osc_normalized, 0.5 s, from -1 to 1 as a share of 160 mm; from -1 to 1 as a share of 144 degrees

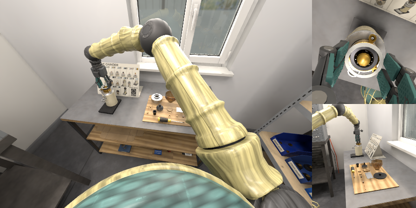R 881 185 206, 1 1 -100, -33 -94 -1, 62. Camera 129 -21 665, 69 -18 -70, -26 -97 0

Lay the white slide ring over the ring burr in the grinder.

[0.003, -0.003, -0.042, 0.000, 0.000, 0.002, -0.04]
